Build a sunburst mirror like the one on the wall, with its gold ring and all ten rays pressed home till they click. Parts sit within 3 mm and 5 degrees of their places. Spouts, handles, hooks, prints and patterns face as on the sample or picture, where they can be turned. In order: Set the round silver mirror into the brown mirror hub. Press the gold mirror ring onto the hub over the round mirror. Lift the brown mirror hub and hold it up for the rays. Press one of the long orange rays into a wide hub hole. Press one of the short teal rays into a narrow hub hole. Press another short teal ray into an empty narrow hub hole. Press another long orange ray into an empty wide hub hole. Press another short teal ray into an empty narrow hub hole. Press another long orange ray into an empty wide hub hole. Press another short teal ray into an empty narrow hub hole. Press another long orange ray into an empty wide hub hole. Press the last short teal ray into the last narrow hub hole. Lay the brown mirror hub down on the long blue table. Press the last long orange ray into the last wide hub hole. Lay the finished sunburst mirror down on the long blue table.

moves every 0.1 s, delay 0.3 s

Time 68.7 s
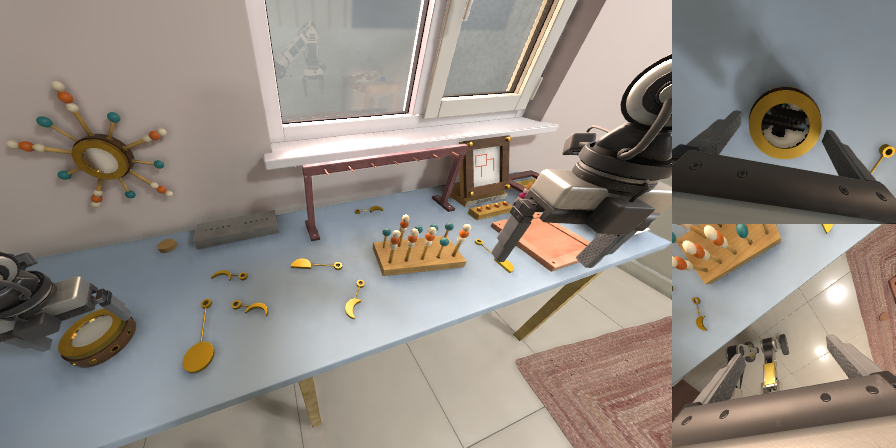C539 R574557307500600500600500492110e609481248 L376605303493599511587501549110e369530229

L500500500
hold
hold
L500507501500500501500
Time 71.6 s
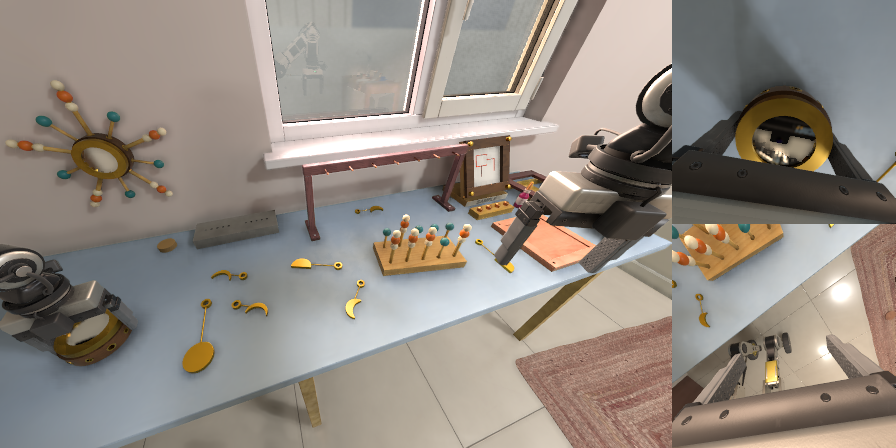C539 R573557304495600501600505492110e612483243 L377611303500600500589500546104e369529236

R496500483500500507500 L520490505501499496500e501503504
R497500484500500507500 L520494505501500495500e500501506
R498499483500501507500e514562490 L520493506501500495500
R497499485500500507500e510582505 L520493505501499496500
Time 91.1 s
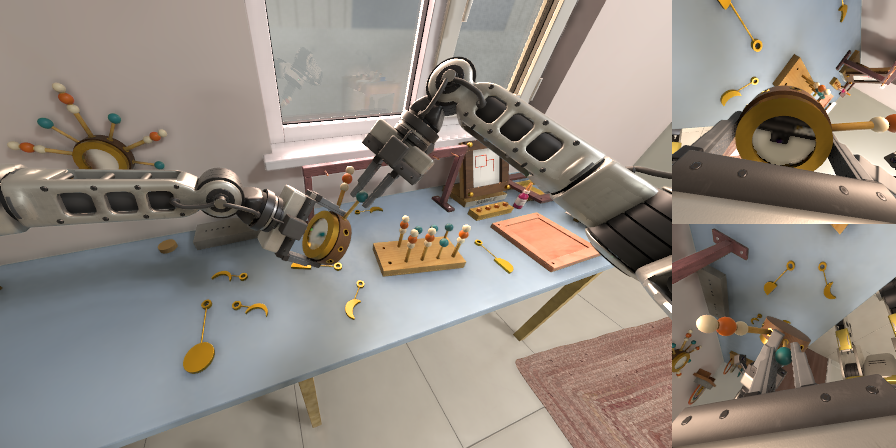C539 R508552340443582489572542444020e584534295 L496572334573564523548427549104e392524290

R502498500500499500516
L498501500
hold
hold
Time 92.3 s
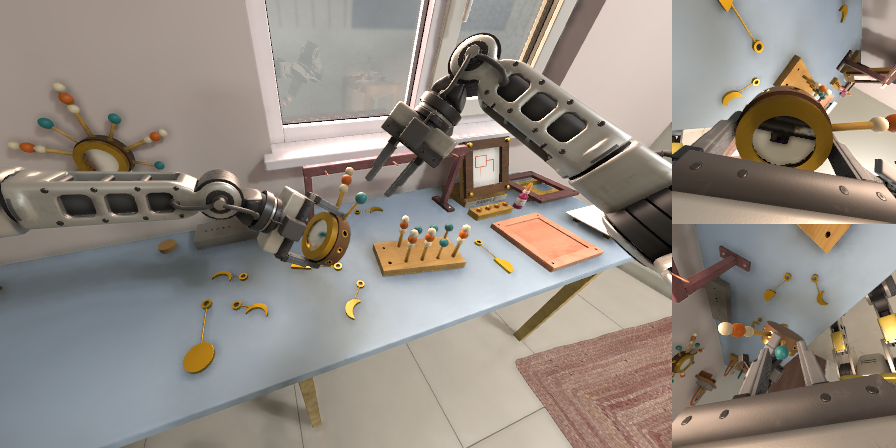C539 R519548344447584490573540444036e585530294 L495573334573564523548427549104e392524290

R540531523502505487500 L500499500473476492500
R537533523503505486500 L500499499470474491500
R533535522503505484500 L500499499470473490500
R527537521503506483500 L500499500470473490500e501494500
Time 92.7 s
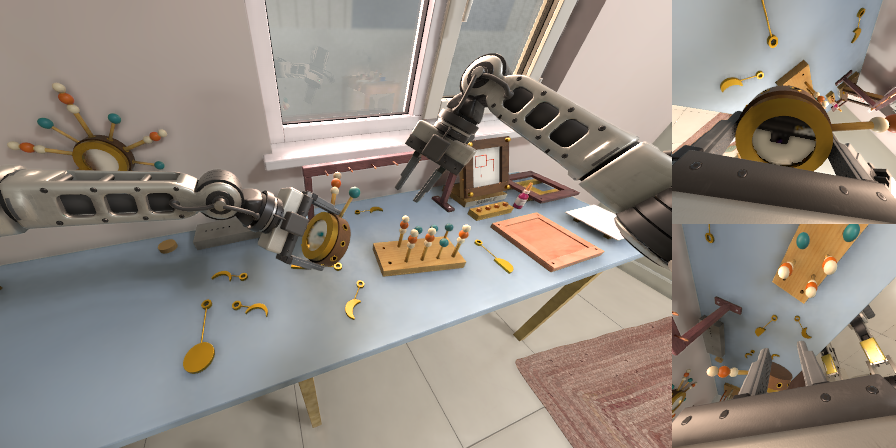C539 R537558354462592496575528440036e587529293 L495573334573564523530439574104e392524290

R521537519503506483500 L499499500470473490500
R515538518504506484500 L500498500469473490500
R512538516504506484500 L500498500469473491500
R509538512503504487500 L500499500470473491500
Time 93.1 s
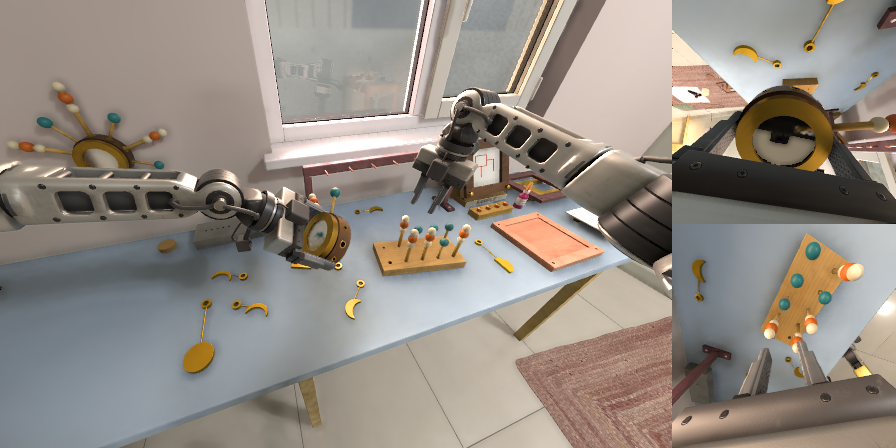C539 R550573363484599502575513435036e584530295 L495573334573564523488478597104e392522290

R506538508502503491500 L499499500471474491500e501493500
R502532504 L499499499476479492500
R500524501 L500499500483485494500
R500513500 L500499500491492497500
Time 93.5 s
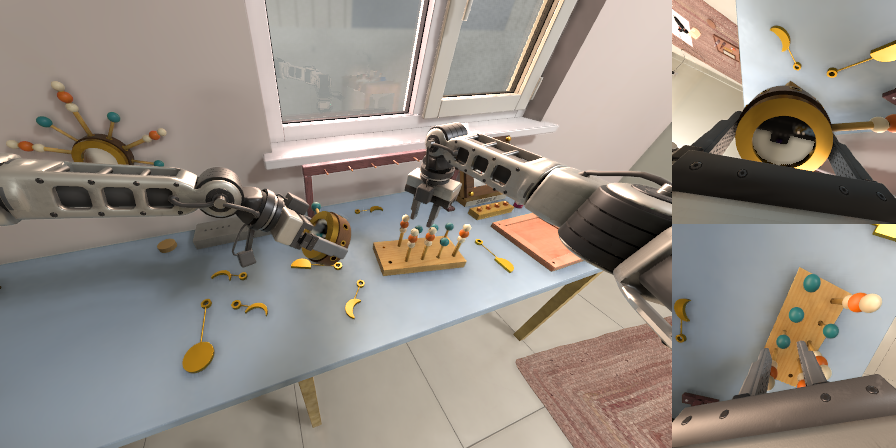C539 R555590369505600507571501430036e577534297 L495573334573564523451525584104e393520290

L500499500497497499500
hold
L500499499500500500500
hold
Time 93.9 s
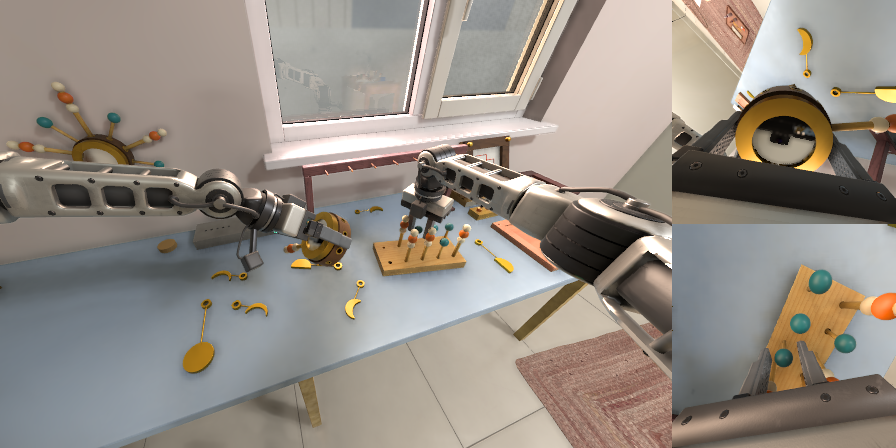C539 R555599370507599507570500429036e574539298 L495573334573564523439545565104e393519290

hold
hold
hold
R500499500
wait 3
R500500500500500500464
hold
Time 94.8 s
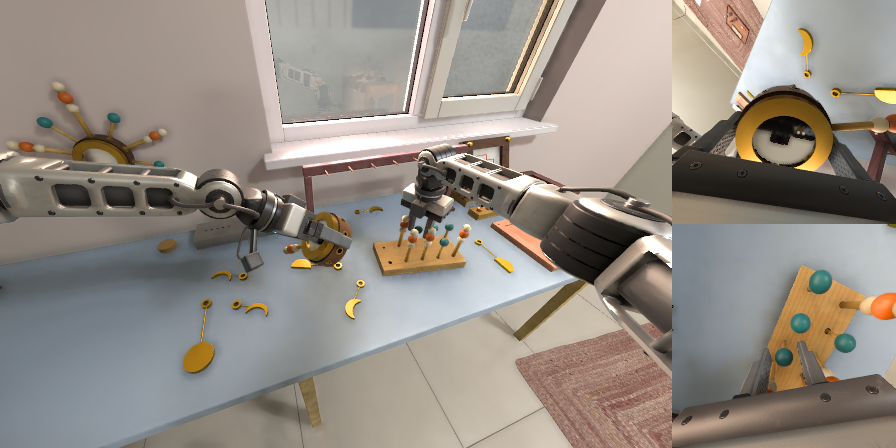C539 R555598370507599507570500429036e574539298 L495573334573564523439546565104e393519290

hold
hold
R499493500 L500499500496497499500
R499481500 L500499500490492497500
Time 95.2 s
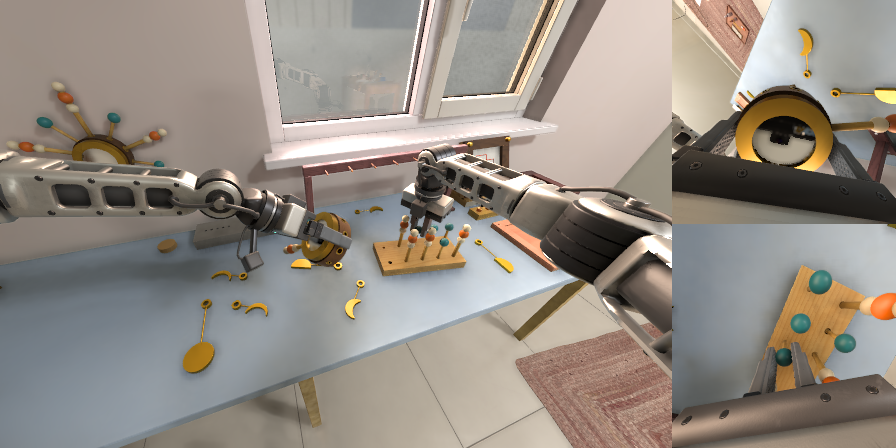C539 R555599370507599507570500429020e574539298 L495573334573564523439546565104e393519290

R498468498500500501500 L500498500483485494500
R496457495499500504500 L500499500476478492500
R490454489497500508500 L500499499475477492500
R483458483495500513500 L500499499479482494500e502491500
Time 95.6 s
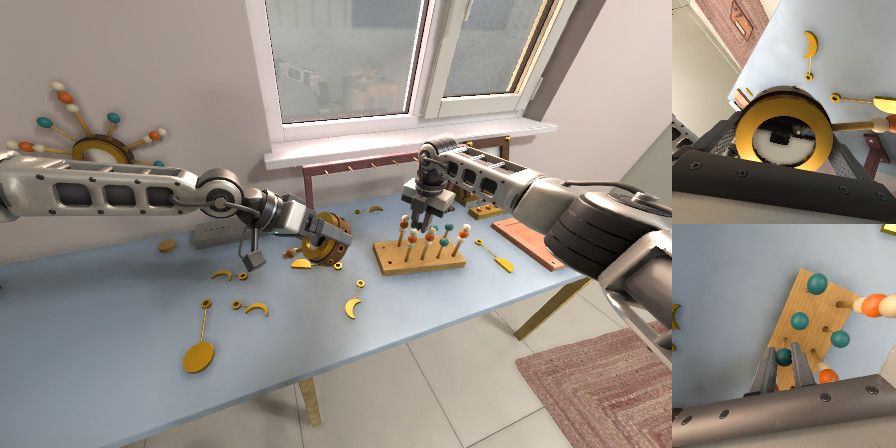C539 R555593370507599507570500429020e575537298 L495573334573564523436554555104e393519290

R479464479494500516500 L499499500487488496500
R478467478494500518500 L500499501494495498500
R478467477494500518500 L500499500
R478468477494500518500 L499499499500500500500
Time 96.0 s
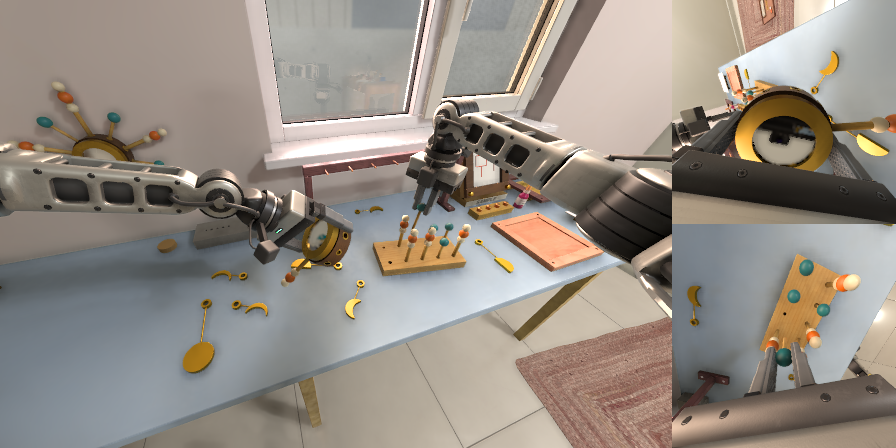C539 R550575365493600503570507429020e579530297 L496573334573564523432572514104e394516291

R477469477494500518500
R476470478493500518500
R472471478494500516500 L500499500
R464472477495500514500
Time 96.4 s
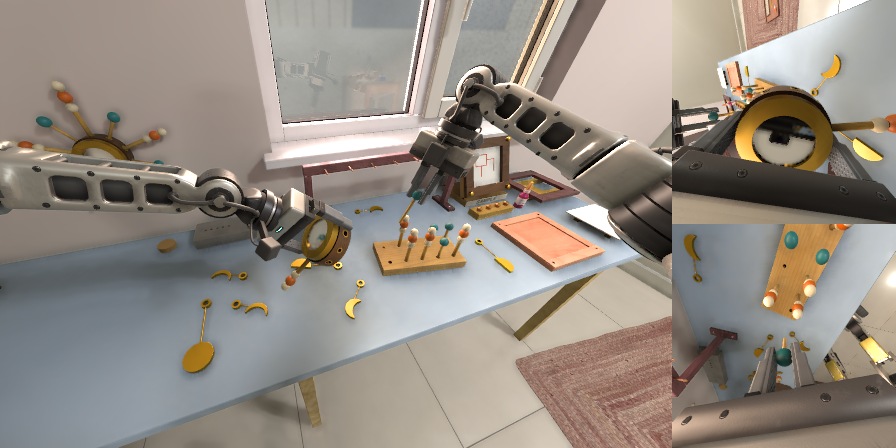C539 R540560355467594494566519428020e585528294 L495572334573564523433573510104e394515290

R462477480497500510500 L500499500
R467485486
R477492492
R490496496
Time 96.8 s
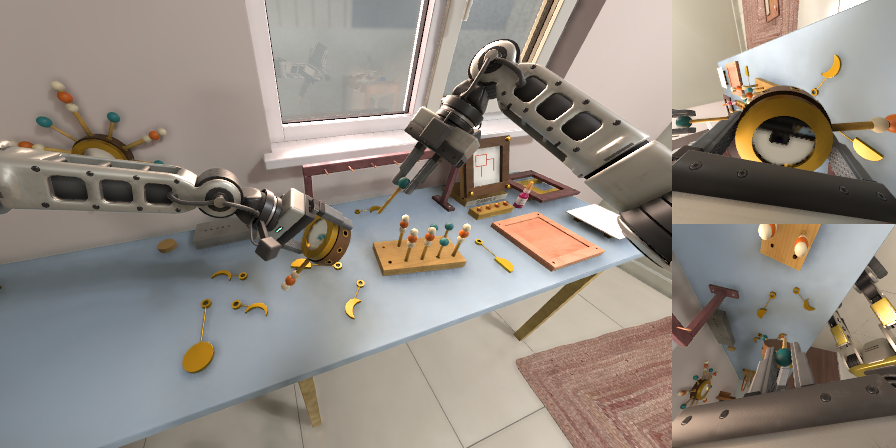C539 R527548345447584487561527426020e588530293 L495572334573564523433573510104e394515290

R498499499499500501500
hold
hold
R494499498
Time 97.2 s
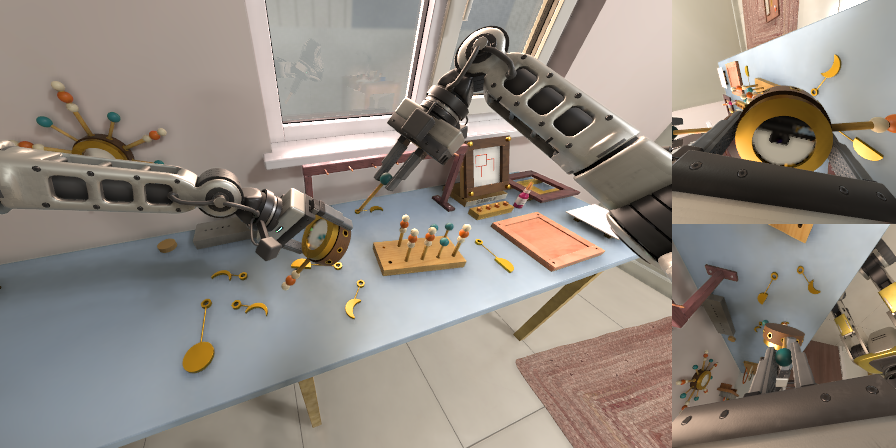C539 R519545342445582487561528426020e586529294 L495572334573564523433573510104e394515290

R489499497
R488501497
R490505497
R492508497
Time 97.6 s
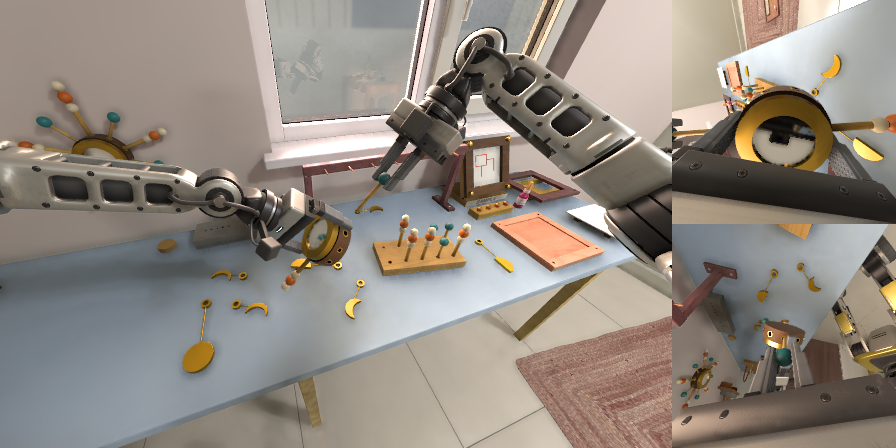C539 R517545341444582486560528425020e585530294 L495572334573564523433573510104e394515290

R493509497
R492510498
R491510498
R494507498
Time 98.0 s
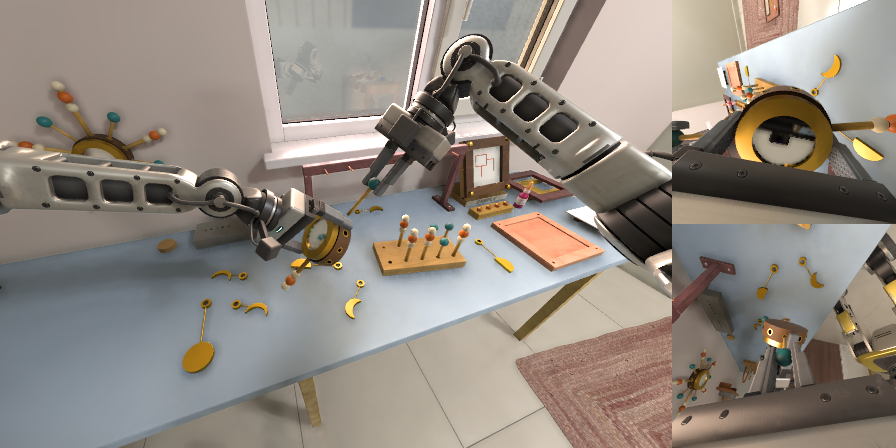C539 R513547340445582486560528425020e584531295 L495572334573564523433573510104e394515290

hold
hold
hold
R497503499
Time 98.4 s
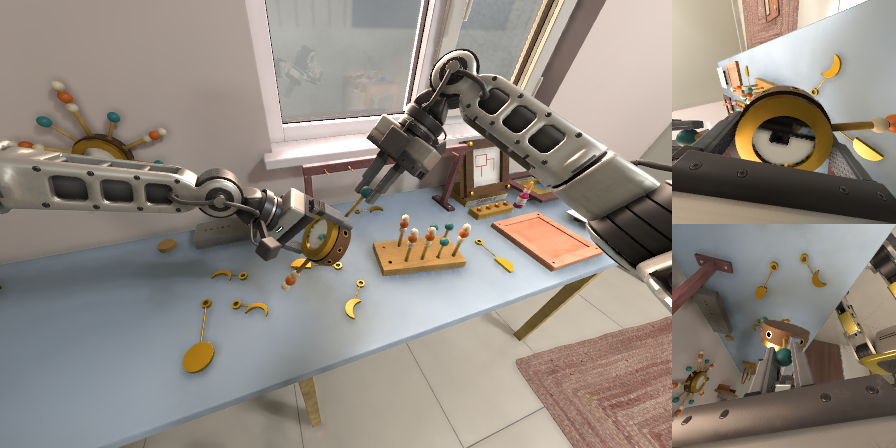C539 R510551339445582486561528426020e583533295 L495572334573564523433573510104e394515290

R494507498
R492510497 L503496501
R492510497 L505492501500500499500
R492510497 L508488502501500498500
R490512496500499500500 L511484503
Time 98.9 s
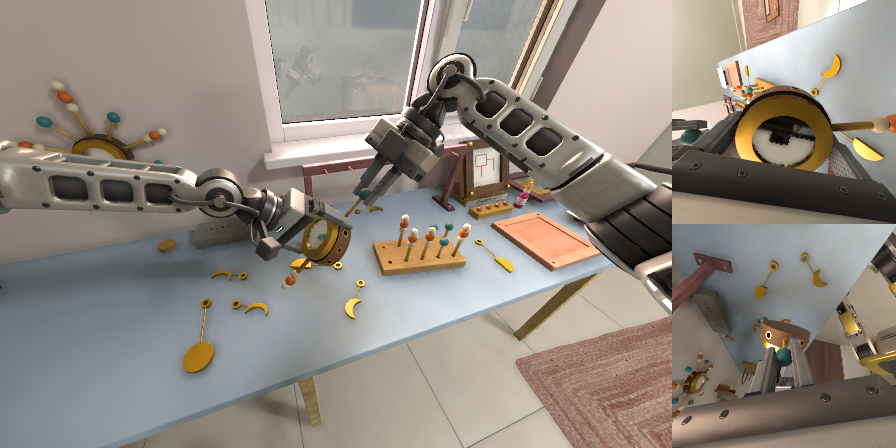C539 R509552339444582486560528425020e583534295 L495572334573564523433573510104e394515290

R489512496
hold
hold
R495503497 L506491502
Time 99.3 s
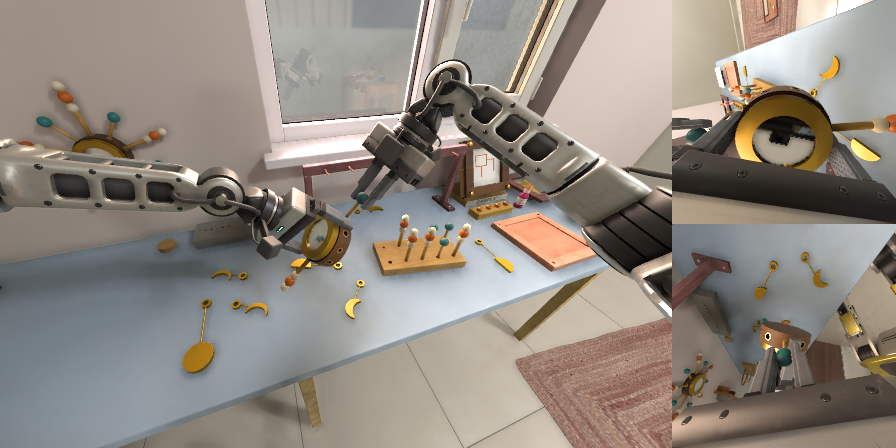C539 R509553339445582486560528425020e583534295 L495573334572565522432573508104e394515291

R501496499 L501496500502501498500
R502497500 L499499500
hold
hold
R502498500 L499501499
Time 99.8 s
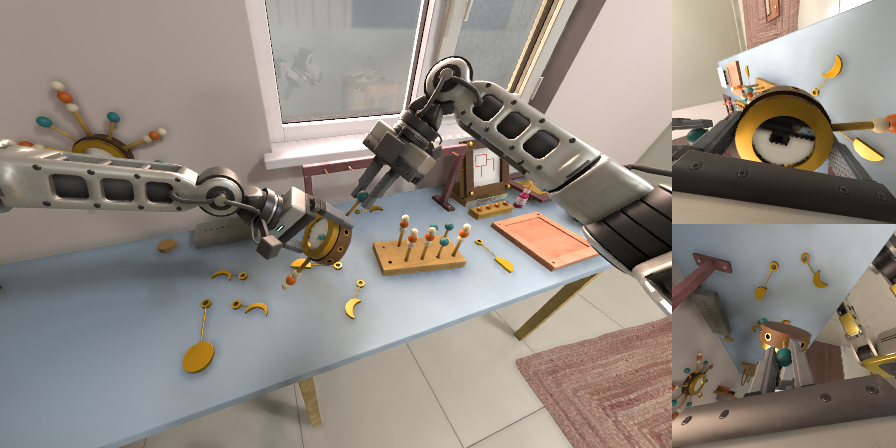C539 R509552339445582486561528426020e583534295 L496572334573564523433573510104e394515291

hold
R502498500500500500516
hold
hold
hold
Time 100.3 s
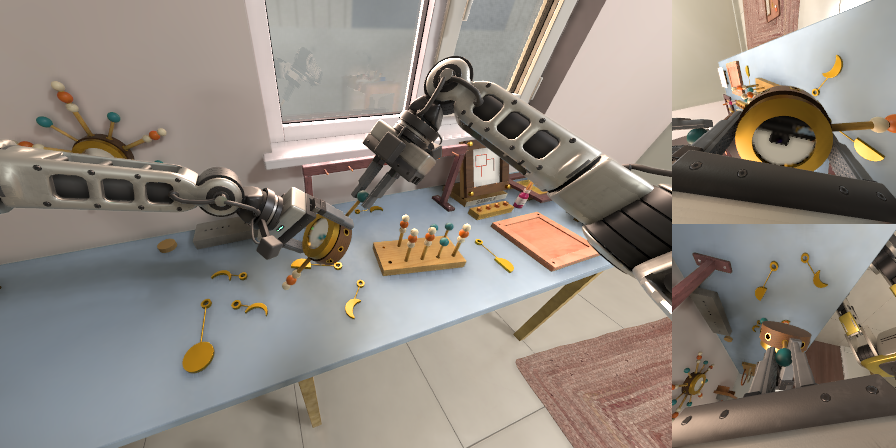C539 R509553339445582486561528426020e583534295 L496572334573564523433573510104e394515291

R501498500
R509489502
R519482506500500499500
R527490509502500494500
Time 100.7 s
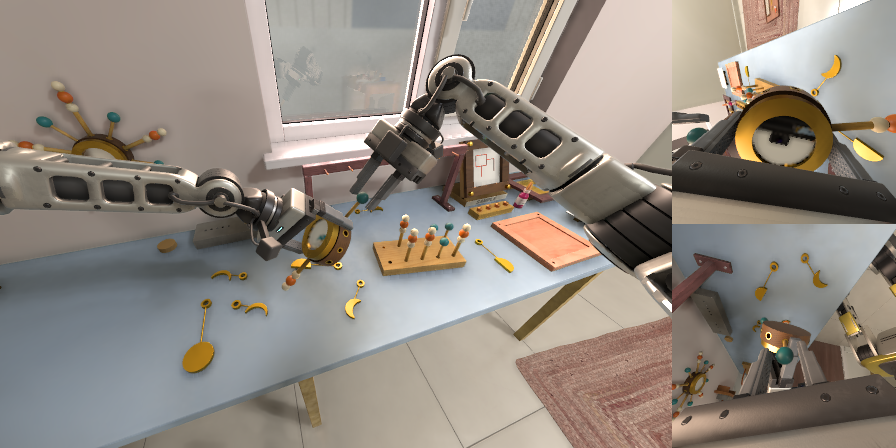C539 R509552339445582486561528426036e583534295 L496572334573564523433573510104e394515291

R531506511504500488500 L499499500499499500500
R530520512505500484500 L499499500494494498500
R527527511505500483500 L500499500487488496500
R525529510505500483500 L500499500479482494500
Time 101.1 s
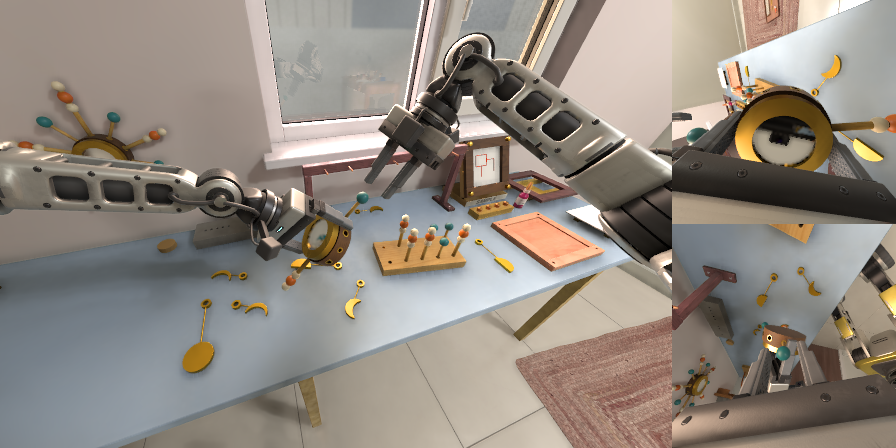C539 R518548342450586488562526426036e584530295 L495572334573564523433573510104e394515291

R526529511506500483500 L500499500474477492500
R526529511506500483500 L500499499477479492500
R526529511506500484500 L500499499483485494500
R525528510506500484500 L500499500490492497500
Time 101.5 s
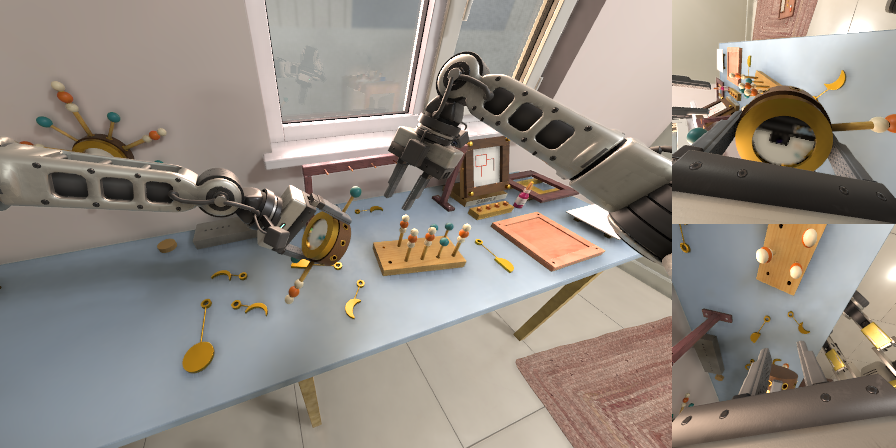C539 R530559347473596495567516428036e586528294 L495573334573564523439577478104e394514291

R525529510505500484500 L500499500
R519532508504500487500
R512534505503500491500
R506530502
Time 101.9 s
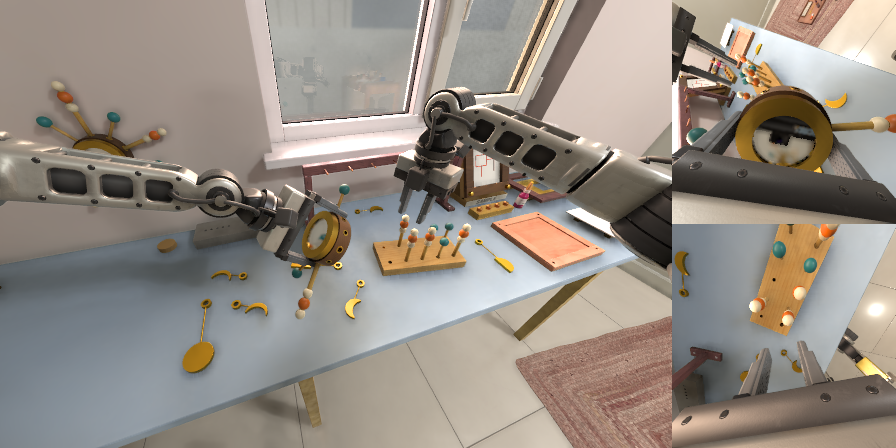C539 R541572352497600504570505429036e587530294 L495572334573564523452573451104e395512291

R502523501
R500512500
R500504500
hold
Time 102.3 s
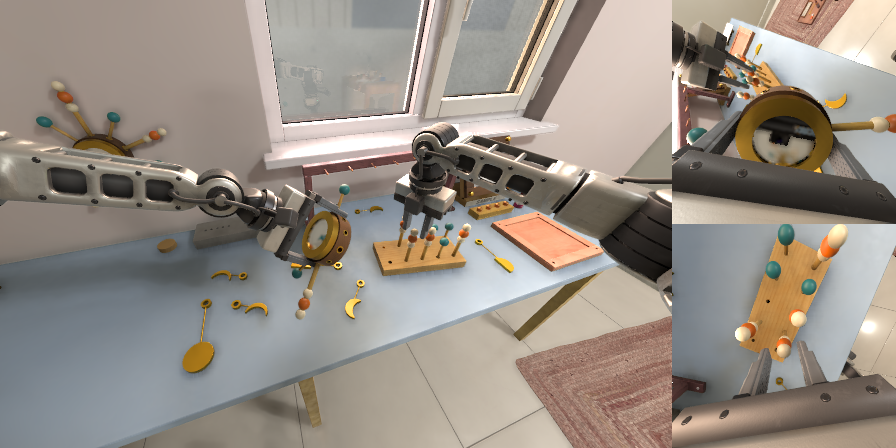C539 R546585354508599507570500429036e586534294 L495572334573564523452573451104e395512291

hold
R500499499500500500464
hold
hold
hold
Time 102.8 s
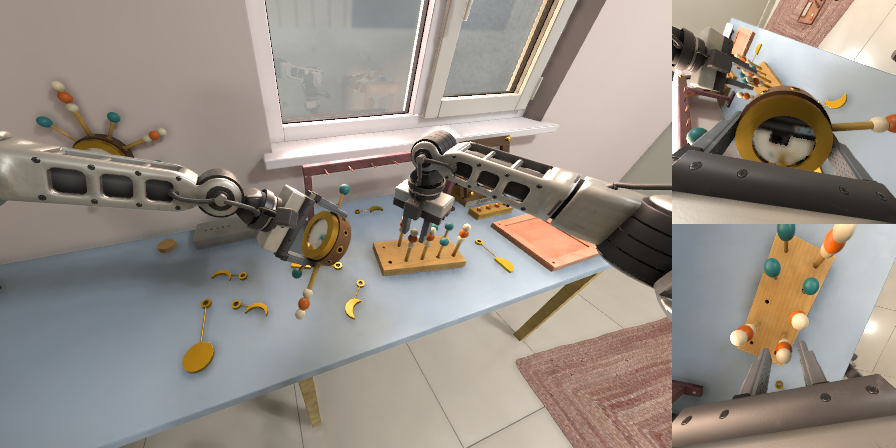C539 R546587354507599507570500429036e586535293 L495572334573564523452573451104e395512291

R500498500
R500487500
R499473500
R497458499499500503500
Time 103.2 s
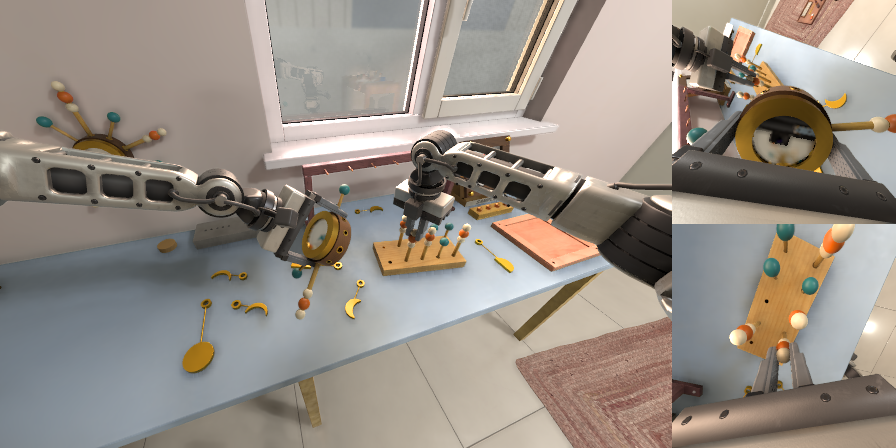C539 R546587354507599507570500429016e587535293 L495572334573564523452573451104e395512291

R494451497498500507500
R491453494496500512500
R487459492495500516500
R486463492494500519500
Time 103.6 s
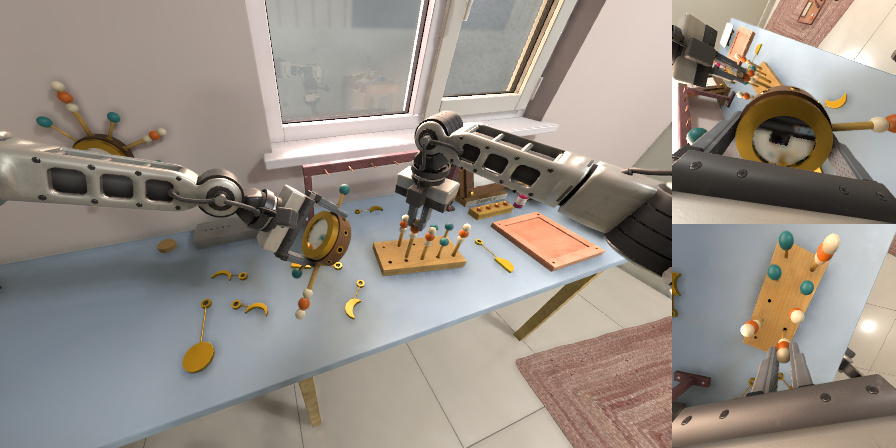C539 R545577354506600507570501429016e587531294 L495572334573564523452573451104e395512291

R485465491494500519500
R485467491494500519500
R484467491494500518500
R484469491494500518500
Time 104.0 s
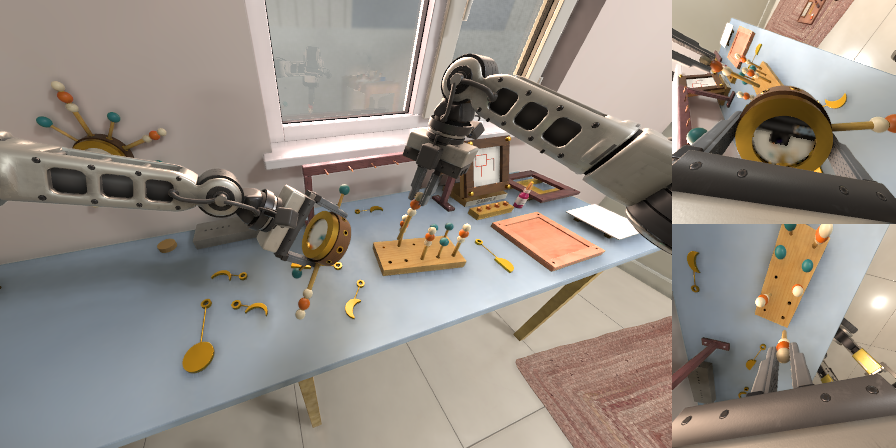C539 R540558351484599500569511428016e587525293 L495572334573564523452573451104e395512291

R482471491494499518500
R480476491496499514500
R479482492497500509500
R486490494
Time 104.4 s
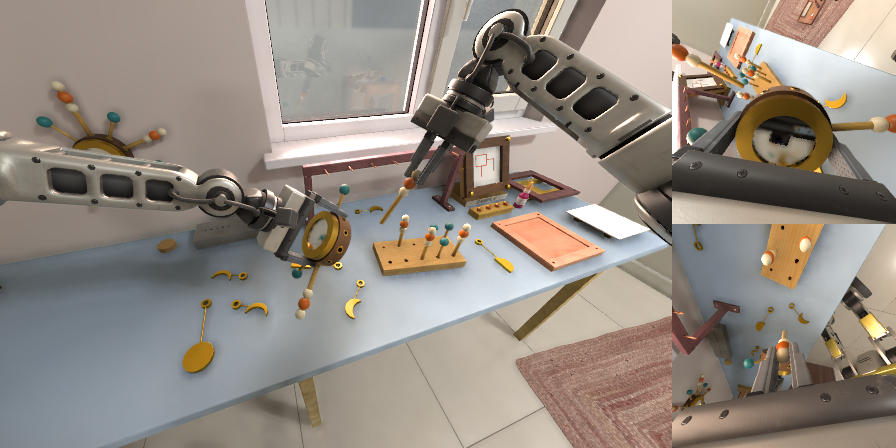C539 R533544347458590491564523427016e588524293 L495572334573564523452573451104e395512291

hold
R500500500
hold
hold
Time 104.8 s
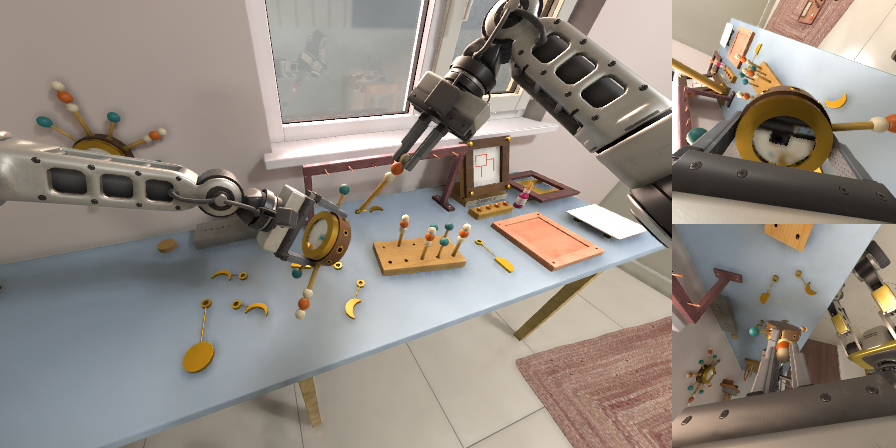C539 R526536344445583487561528426016e586524294 L495572334573564523452573451104e395512291

hold
R500501500
hold
hold
hold
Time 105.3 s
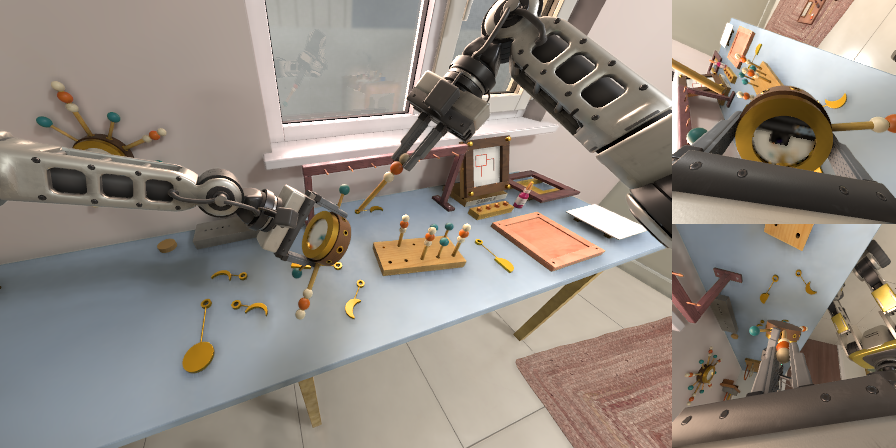C539 R526536344445582487561529426016e586524294 L495572334573564523452573451104e395512291

R494498498
R488497496
R487500496
R490505497
R492508497
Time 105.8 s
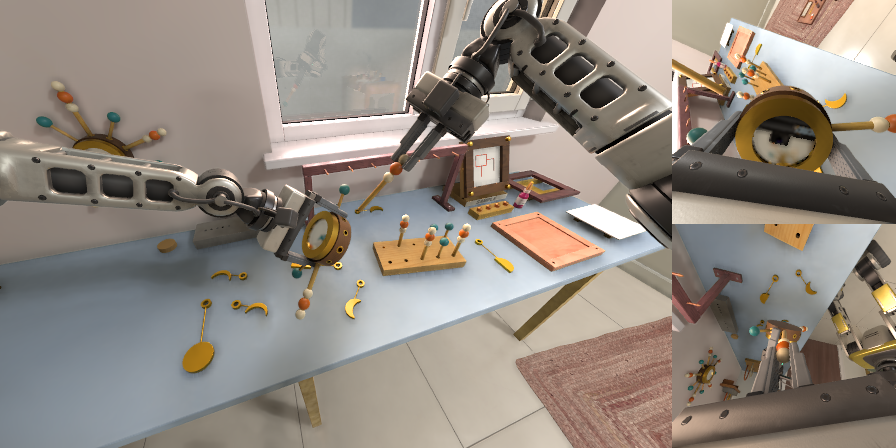C539 R525536343445582487561529426016e586524294 L495572334573564523452573451104e395512291

R492509497500500501500
R492511497
R493511498
R495507498
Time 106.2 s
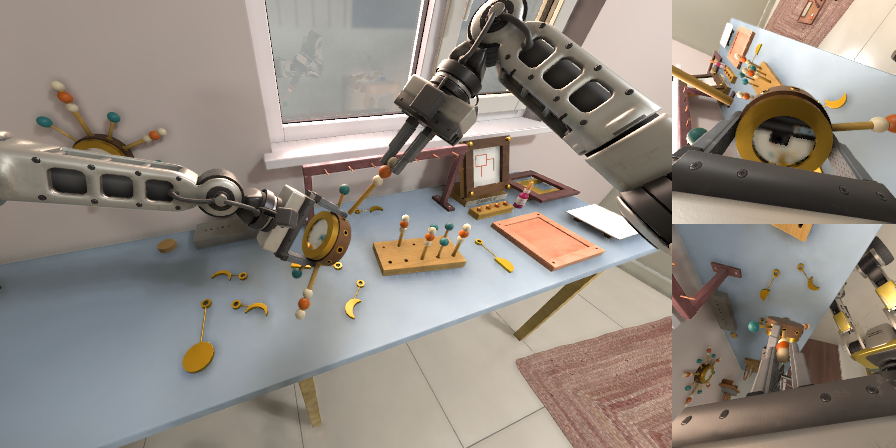C539 R520538342445582487561529426016e585525295 L495572334573564523452573451104e395512291

R498502499
hold
hold
hold
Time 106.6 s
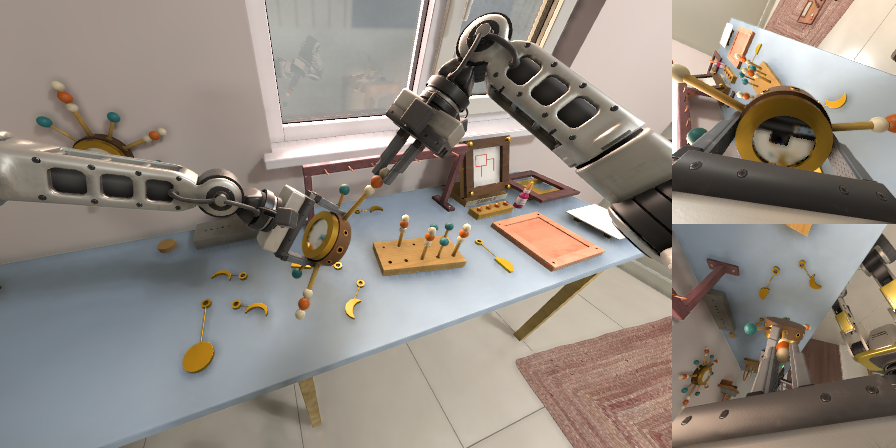C539 R517542341444582487561529426016e585528295 L495573334573564523452573451104e395512291

hold
hold
R500499499
hold
R500499500
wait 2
R497504498
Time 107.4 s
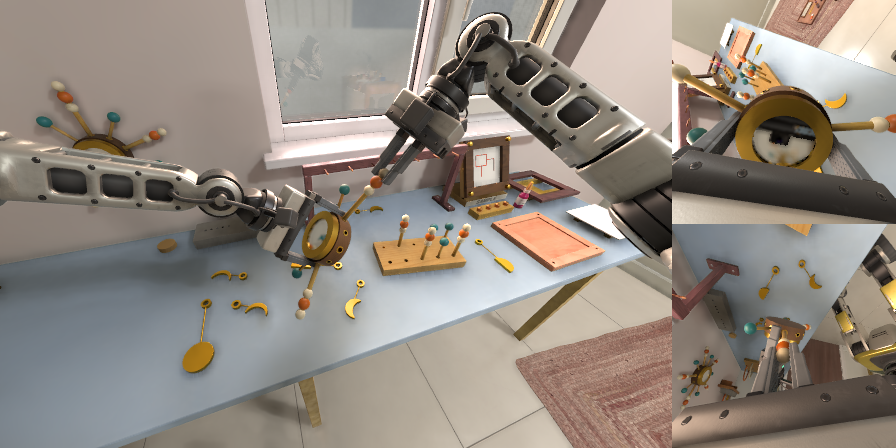C539 R517542341444582487561529426016e585528295 L495572334573564523452573452104e395512291

R494508497 L500498500
R492510497 L502496501
R492510498 L505492502500500499500
R492510497 L508489502501500498500
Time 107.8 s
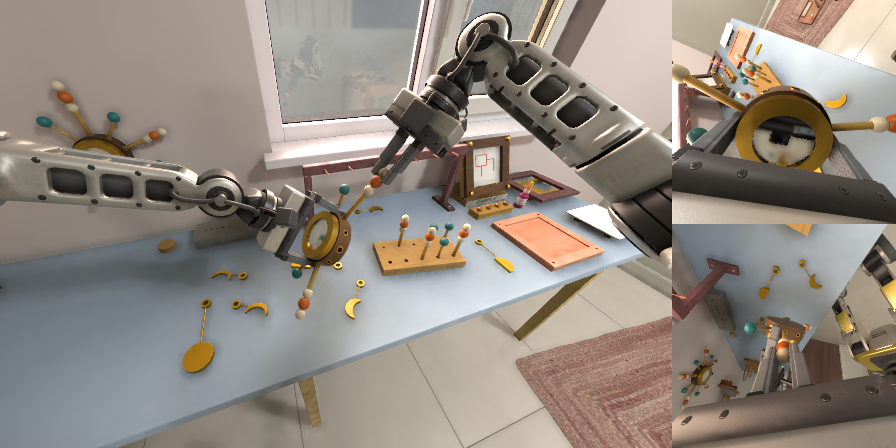C539 R517542341445582487561529426016e585528295 L495572334573564523452573451104e395512291

R490511496 L510485503
R489511496
L510484504502500497500
hold
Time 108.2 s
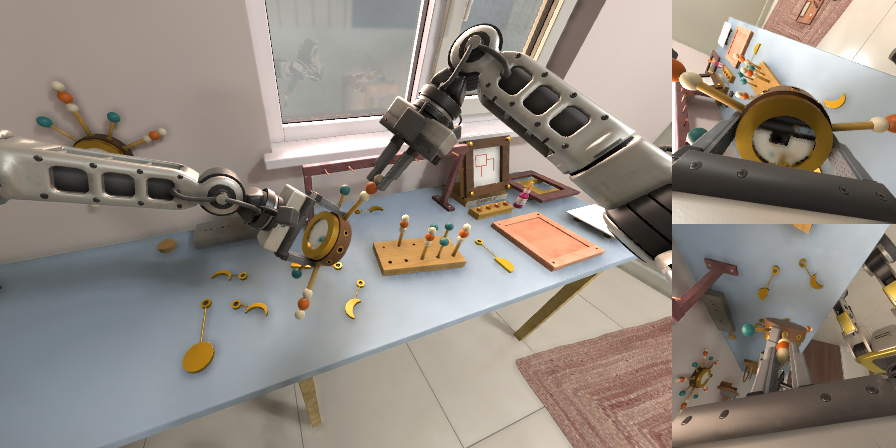C539 R515544340445582487560529426016e585529295 L496573334573565522451572451104e395512291

R489512495
hold
R490511496 L509486504
R496503498 L505491502502500498500
R501496499 L500497501502500499500
